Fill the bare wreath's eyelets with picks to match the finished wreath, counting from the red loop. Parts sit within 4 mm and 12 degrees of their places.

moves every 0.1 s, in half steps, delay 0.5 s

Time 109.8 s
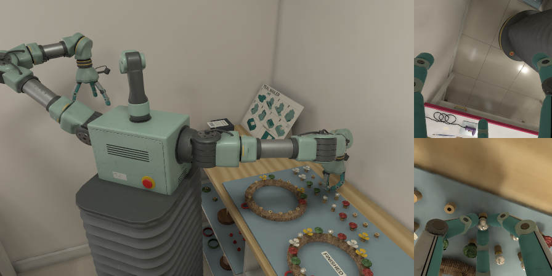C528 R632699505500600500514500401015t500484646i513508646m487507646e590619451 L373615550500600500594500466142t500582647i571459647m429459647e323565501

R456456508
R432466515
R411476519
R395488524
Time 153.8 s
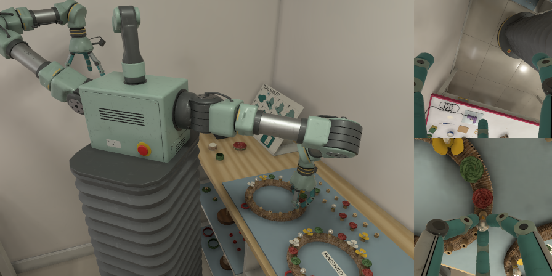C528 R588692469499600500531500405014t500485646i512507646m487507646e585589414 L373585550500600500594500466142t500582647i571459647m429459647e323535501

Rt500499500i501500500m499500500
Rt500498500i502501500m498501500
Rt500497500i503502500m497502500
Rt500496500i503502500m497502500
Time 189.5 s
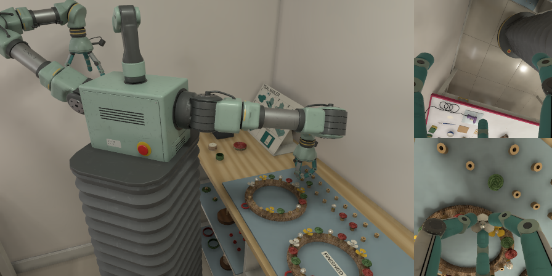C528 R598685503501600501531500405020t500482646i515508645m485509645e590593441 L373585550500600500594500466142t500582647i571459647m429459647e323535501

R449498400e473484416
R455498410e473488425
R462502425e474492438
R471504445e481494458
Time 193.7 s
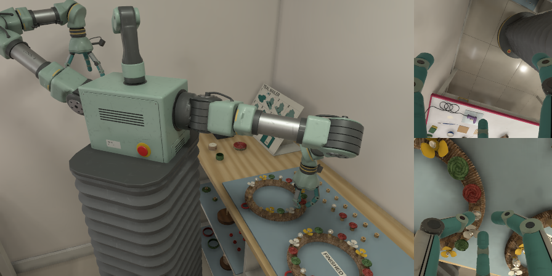C528 R592688467500600500518500402028t500478647i519511647m481511646e584587411 L373585550500600500594500466142t500582647i571459647m429459647e323535501

R565520515500526500500
R539524507499524498500
R520524502499524498500e506510534
R504516500501518497500e504500521
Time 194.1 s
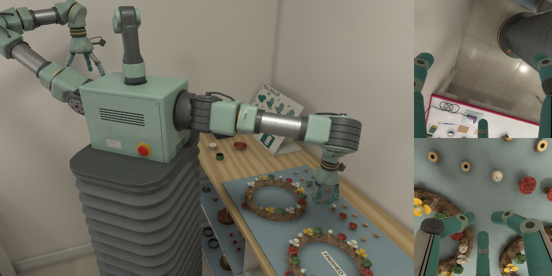C528 R614688472500600500502500400028t500478647i519511647m481511646e587590422 L373585550500600500594500466142t500582647i571459647m429459647e323535501

R500508500502512499500e501498513
Re501502506
hold
hold
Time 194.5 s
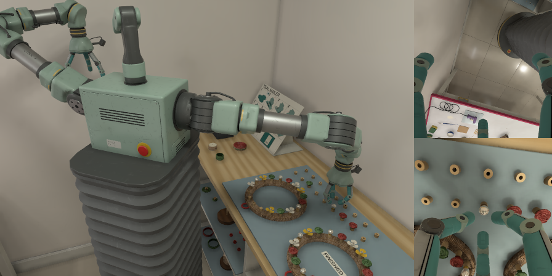C528 R625691474499600500488500401028t500478647i519511647m481511646e589593429 L373585550500600500594500466142t500582647i571459647m429459647e323535501

hold
hold
hold
hold
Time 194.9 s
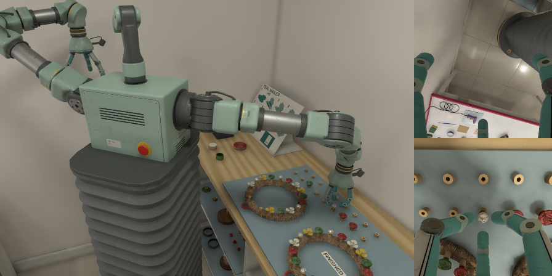C528 R626694475500600500479500402028t500478647i519511647m481511646e589593431 L373585550500600500594500466142t500582647i571459647m429459647e323534501

R498496497
hold
R496496498
R497496499
hold
R499496498500502500500
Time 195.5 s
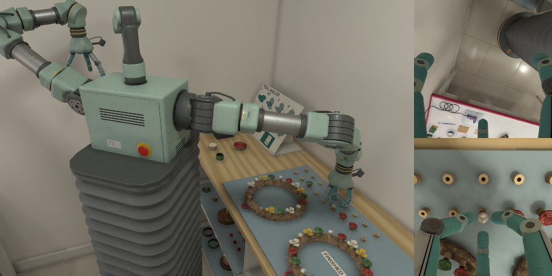C528 R626694475500600500480500402028t500478647i519511647m481511646e589593431 L373585550500600500594500466142t500582647i571459647m429459647e323535501

hold
R497504499
R497518499
R497526499
R497524499
R499514498
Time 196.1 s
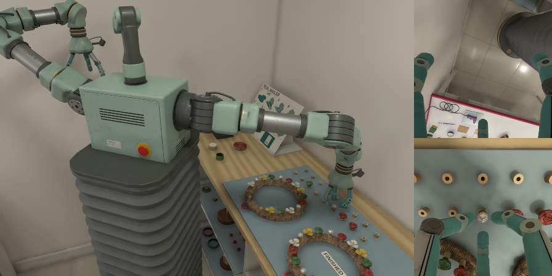C528 R626694474500600500479500402028t500478647i519511647m481511646e589593431 L373585550500600500594500466142t500582647i571459647m429459647e323535501

hold
hold
hold
Rt500506500i495497500m504498500
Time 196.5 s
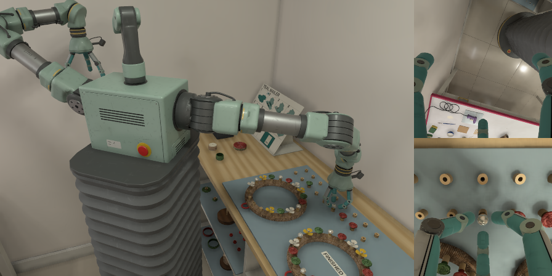C528 R626697475500600500479500402028t500478647i519511647m481511646e589594433 L373585550500600500594500466142t500582647i571459647m429459647e323535501

R497498499
Rt500506500i495497500m504498500
Rt500502499i498499499m501499499
Rt500505498i494496497m506497498
Rt500506497i492495496m507496497
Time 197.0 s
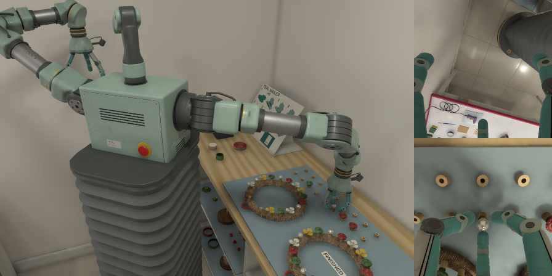C528 R626699474500600500479500402028t500478647i519511647m481511646e589595434 L373585550500600500594500466142t500582647i571459647m429459647e323535501

R498488497m507496497
R498476497
R497462499i494497497
R497456499
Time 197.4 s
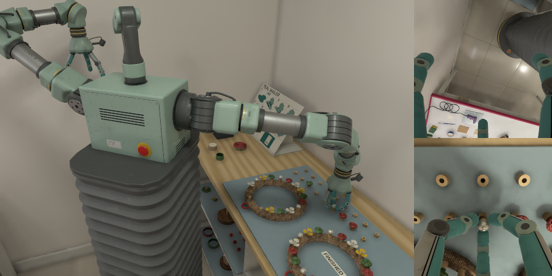C528 R626699475500600500479500402017t500484647i514508647m485509646e589595434 L373585550500600500594500466142t500582647i571459647m429459647e323535501

R488452500
R472450500
R445454503
R419466502
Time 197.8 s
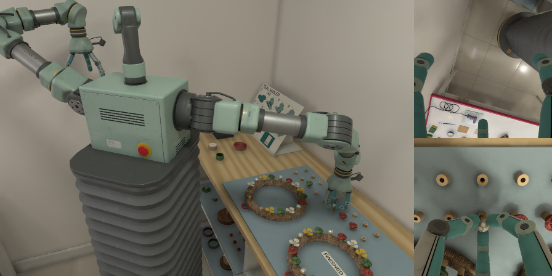C528 R626697474500600500479500402014t500486646i513507646m486508646e589594432 L373585550500600500594500466142t500582647i571459647m429459647e323535501

R401480502
R392490502
R387496503
R387498503
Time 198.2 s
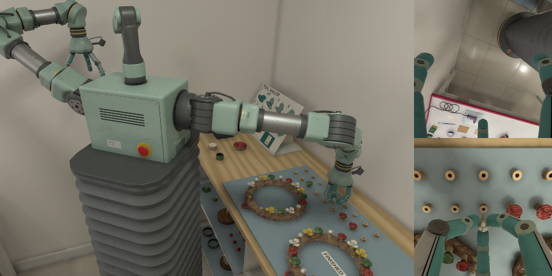C528 R624690475500600500479500402014t500486646i513507646m486508646e588592428 L373585550500600500594500466142t500582647i571459647m429459647e323535501

R387498503
R388498505
R388498505
R388496505
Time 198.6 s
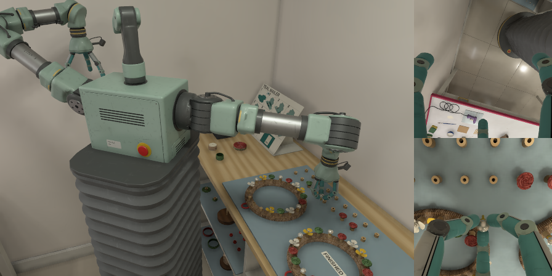C528 R606686475500600500479500402014t500486646i513507646m486508646e586589418 L373585550500600500594500466142t500582647i571459647m429459647e323535501

R387496503
R387498503
R389498502
R392498502
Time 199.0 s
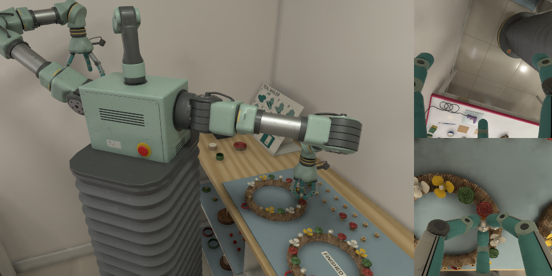C528 R587686476500600500479500402014t500486646i513507646m486508646e586589417 L373585550500600500594500466142t500582647i571459647m429459647e323535501

R401498502e513516556
R415498502
R436498502
R453502500
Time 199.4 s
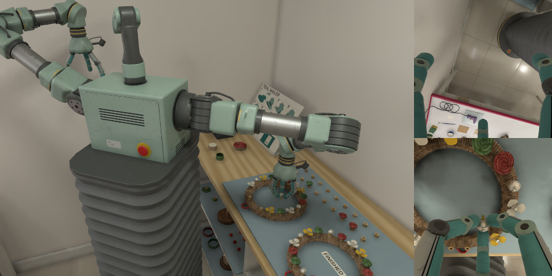C528 R570686477500600500479500402014t500486646i513507646m486508646e586590419 L373585550500600500594500466142t500582647i571459647m429459647e323535501

R471502499
R483502499
hold
hold
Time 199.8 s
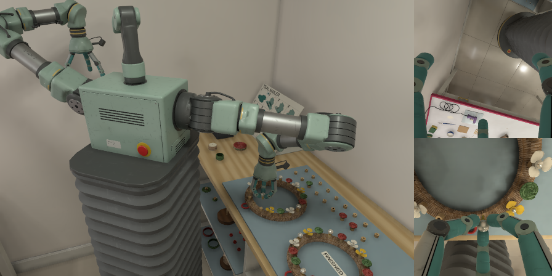C528 R551686478500600500479500402014t500486646i513507646m486508646e589593430 L373585550500600500594500466142t500582647i571459647m429459647e323535501

hold
hold
hold
R502500499
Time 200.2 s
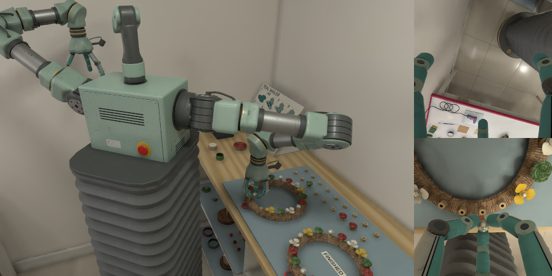C528 R546687478500600500479500402014t500486646i513507646m486508646e589595433 L373585550500600500594500466142t500582647i571459647m429459647e323535501

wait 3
R501508497495500508500
R502516499492500514500
R500520500492500514500
R500518500
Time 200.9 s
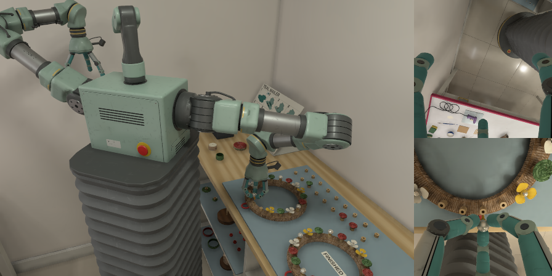C528 R546687478500600500479500402014t500486646i513507646m486508646e589595433 L373585550500600500594500466142t500582647i571459647m429459647e323535501

R499514498
R499510498
R499506498i495496498m507496497
hold
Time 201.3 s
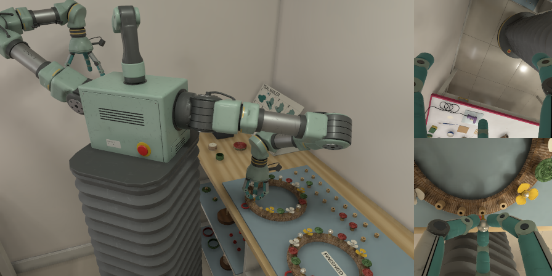C528 R546689478495600497479496402014t500486646i513507646m486508646e589595433 L373585550500600500594500466142t500582647i571459647m429459647e323535501

hold
hold
R499504498
R499510498
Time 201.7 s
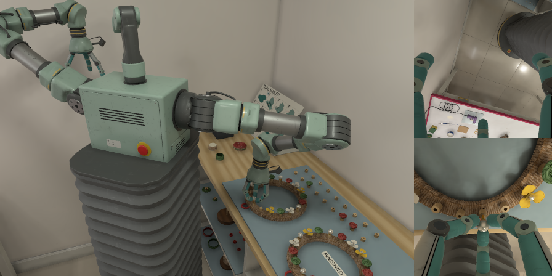C528 R546692478493600496479495402014t500486646i513507646m486508646e589596435 L373585550500600500594500466142t500582647i571459647m429459647e323535501

R499512498
R500508500t500503499i495498498m505497498
Rt500501499i498499499m502499499
R502500499t500499500i501500500m499500500
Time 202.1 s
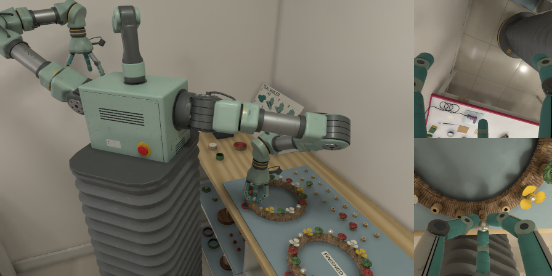C528 R546692478493600496479495402014t500486646i513507647m487508646e589596435 L373585550500600500594500466142t500582647i571459647m429459647e323535501

Rt500498500i502501500m498501500
Rt500497500i503502500m497502500
Rt500496500i504502500m496502500
Rt500496500i504503500
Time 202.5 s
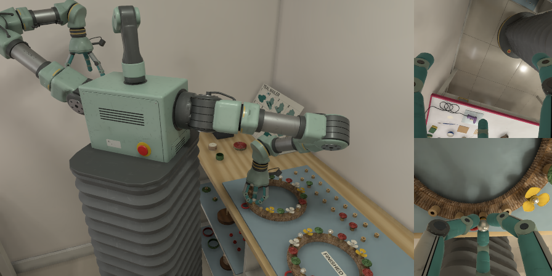C528 R546694478493600496479495402014t500486646i513507647m487508646e589597436 L373585550500600500594500466142t500582647i571459647m429459647e323535501

Rt500496500
hold
Rm499501500
R499496498
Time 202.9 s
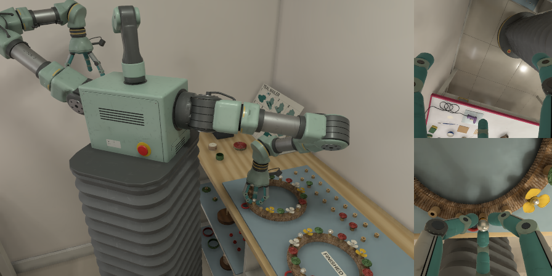C528 R546694478493600496479495402019t500483646i516508647m485509646e589597436 L373585550500600500594500466142t500582647i571459647m429459647e323535501

R499488498
R501476497t500495500i504502500m496502500
R510466494500504500500m496502500
R526464489502508499500
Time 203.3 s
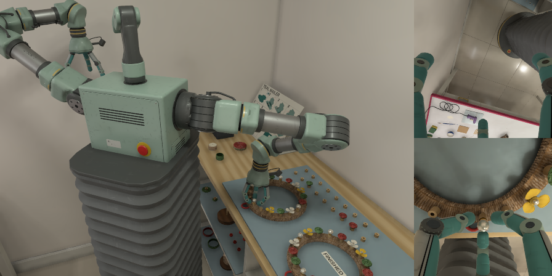C528 R546694478493600496479495402027t500478646i519511647m482510646e589597436 L373585550500600500594500466142t500582647i571459647m429459647e323535501

R555472479502514499500
R578484471501518497500
R602492464501520497500
R612496460501522497500
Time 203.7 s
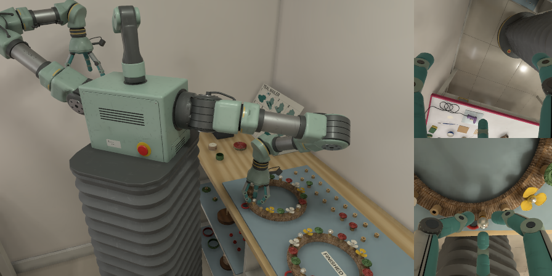C528 R546692478493600496479495402031t500476646i520512647m480512646e589597435 L373585550500600500594500466142t500582647i571459647m429459647e323535501

R616498460501522497500
R616498460501522497500e479486445
R618498459501520497500e482490455
R618498459501520497500e485494464
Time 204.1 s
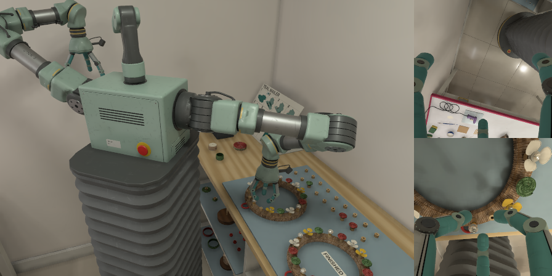C528 R559688474494600497469495405037t500473646i523513647m478513646e587591422 L373585550500600500594500466142t500582647i571459647m429459647e323535501

R617498457501520497500e490494476
R615498458500520496500e493500488
R616496460500520496500
R616496460500522496500
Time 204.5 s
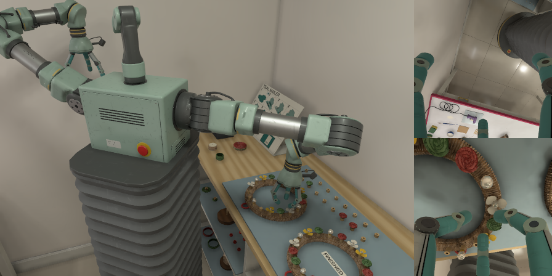C528 R577688468494600498458496409037t500473646i523513647m477513646e585588413 L373585550500600500594500466142t500582647i571459647m429459647e323535501

R616496460501522497500
R616498460501522497500
R610500462500520496500
R602504464500520496500
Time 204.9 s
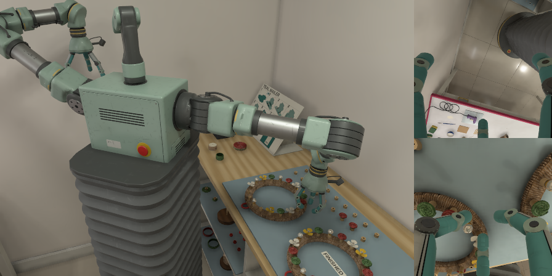C528 R597688461496600499447497415037t500473646i523513647m477513646e582587408 L373585550500600500594500466142t500582647i571459647m429459647e323535501

R582512469500520496500
R563520476500522496500
R537522484500522496500
R520520490500520496500
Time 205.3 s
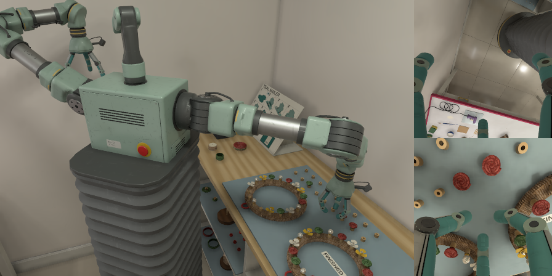C528 R618688454497600500437498423037t500473646i523513647m477513646e583588410 L373585550500600500594500466142t500582647i571459647m429459647e323535501

R507514496501516497500
R501508497501510497500
hold
R497500499
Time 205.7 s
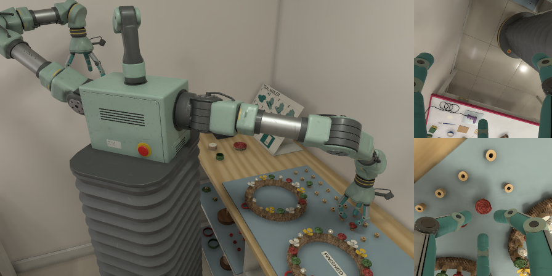C528 R633691449499600500426499433037t500473646i523513647m477513646e586590419 L373585550500600500594500466142t500582647i571459647m429459647e323535501

R497498499
hold
hold
hold
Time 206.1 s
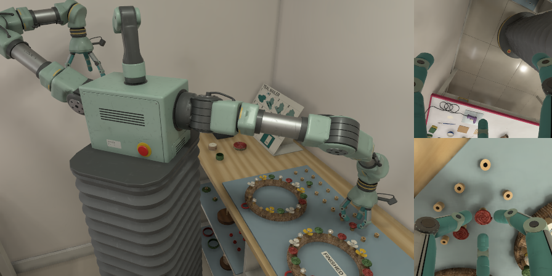C528 R634694449500600500421500438037t500473646i523513647m477513646e587591420 L373585550500600500594500466142t500582647i571459647m429459647e323535501

hold
hold
R496494498
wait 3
R498512501
R498524501
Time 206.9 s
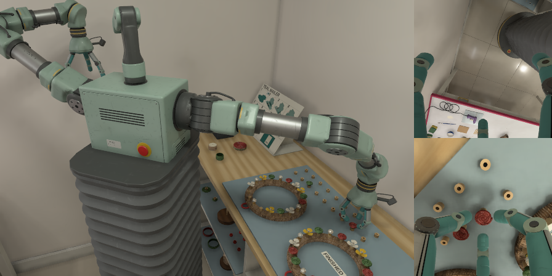C528 R634694449500600500421500438037t500473646i523513647m477513646e587591420 L373585550500600500594500466142t500582647i571459647m429459647e323535501

R497528499
R496520498
R497510499
hold
hold
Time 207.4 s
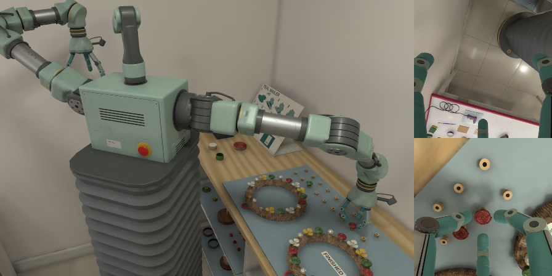C528 R634695449500600500421500438037t500473646i523513647m477513646e587592422 L373585550500600500594500466142t500582647i571459647m429459647e323535501

Rt500503500i496498500m503498500
Rt500504500i495498500m504498500
Ri495498500
Rt500504501i497498500m503498501
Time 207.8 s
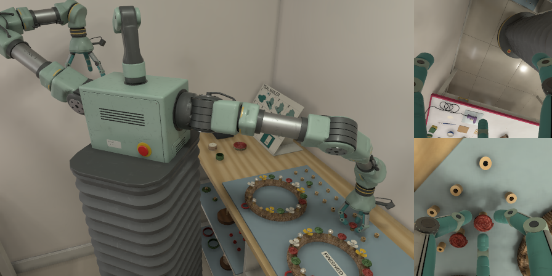C528 R634699449500600500421500438037t500473646i523513647m477513646e587593424 L373585550500600500594500466142t500582647i571459647m429459647e323535501

Rt500501500i497498499m502499499
Rt500504498i493496497m506496497
R499494498i493496496m507496496
R499484498t500506498i492495497m508496497
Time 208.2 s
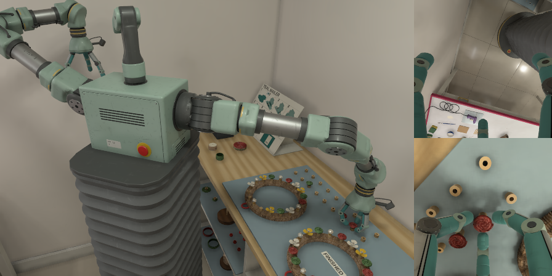C528 R634699449500600500421500438031t500476646i520511647m480512646e587593424 L373585550500600500594500466142t500582647i571459647m429459647e323535501

R499470498
R497458499
R493452500
R479448504
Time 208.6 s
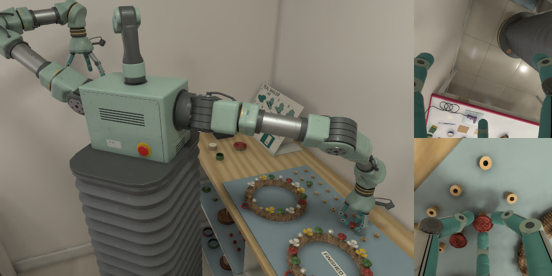C528 R634699449500600500421500438028t500477646i518511647m481511646e587593424 L373585550500600500594500466142t500582647i571459647m429459647e323535501

R462448507
R437458515
R414470520
R394484526
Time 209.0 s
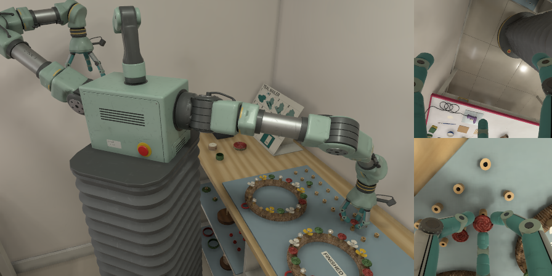C528 R634694449500600500421500438027t500477646i518510647m482511646e587592421 L373585550500600500594500466142t500582647i571459647m429459647e323535501

R384492528
R379496531e488494472
R378496530e491498477
R378496530e495500484
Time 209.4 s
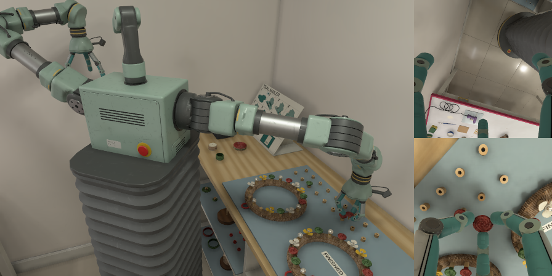C528 R625686451501600500421501438027t500477647i518510647m482511646e583587410 L373585550500600500594500466142t500582647i571459647m429459647e323535501

R378496530e499500498
R378498530t500506498m506495498e505502509
R379500531e506506517
R380500530e511512526
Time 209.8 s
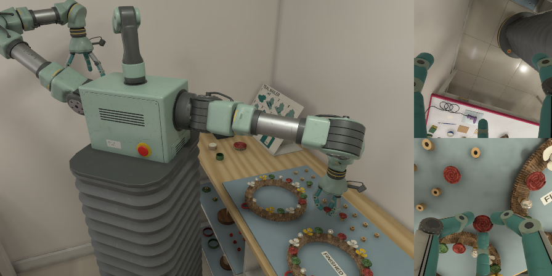C528 R607685456501600500421501438027t500477647i518510647m482511646e581585405 L373585550500600500594500466142t500582647i571459647m429459647e323535501

R379498529
R386496527
R392498526
R410498522m508497497
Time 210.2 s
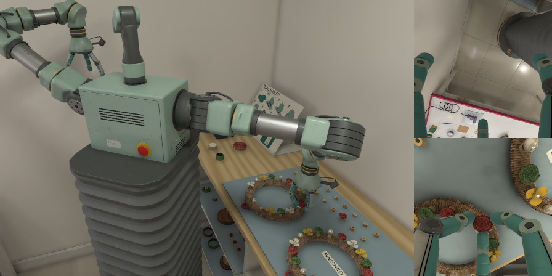C528 R586685461501600500421501438027t500477647i518510647m481510647e580585404 L373585550500600500594500466142t500582647i571459647m429459647e323535501

R426500517
R448502510
R464504506
R480504502
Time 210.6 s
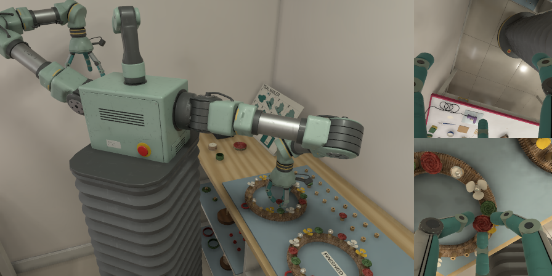C528 R564685467501600500421501438027t500477647i518511647m481510647e584588412 L373585550500600500594500466142t500582647i571459647m429459647e323535501

R489504502
hold
hold
hold
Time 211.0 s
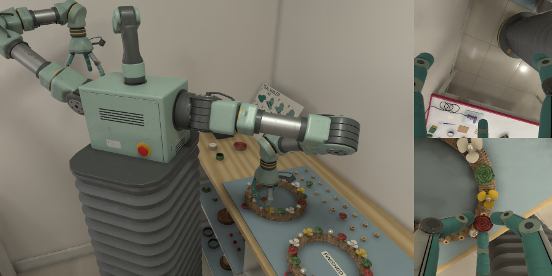C528 R553686470501600500421500438027t500478647i518511647m481511647e587591420 L373585550500600500594500466142t500582647i571459647m429459647e323535501

Ri494495497m507495497
hold
hold
R501500497
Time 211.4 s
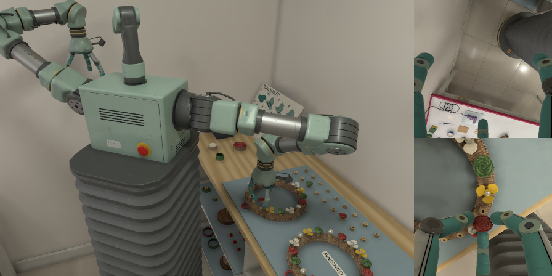C528 R552687470500600500421500438027t500478647i518511647m481511647e587592421 L373585550500600500594500466142t500582647i571459647m429459647e323535501

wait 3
R499506498
R497512499
R497518499
R499516498
R499514498
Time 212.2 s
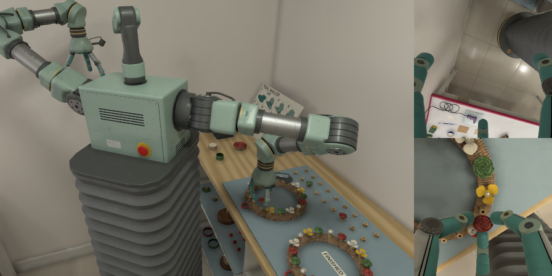C528 R552687470500600500421500438027t500477647i518510647m481510647e587592421 L373585550500600500594500466142t500582647i571459647m429459647e323535501

R499510498
R499506498
hold
hold
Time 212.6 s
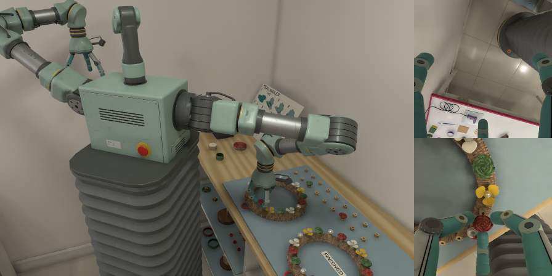C528 R552689470500600500421500438027t500477647i518510647m481510647e587592423 L373585550500600500594500466142t500582647i571459647m429459647e323535501

R499498498
hold
hold
R499504498
